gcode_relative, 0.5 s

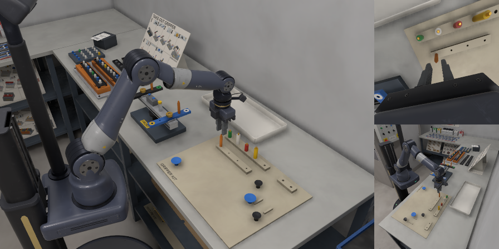R 598 89 109, 1 1 -100, 25 -97 0, 26. Camera 144 -961 972, 23 77 -59, 95 -30 -3

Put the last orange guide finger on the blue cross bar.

G91 G1 X0.0 Y1.1 Z-33.7
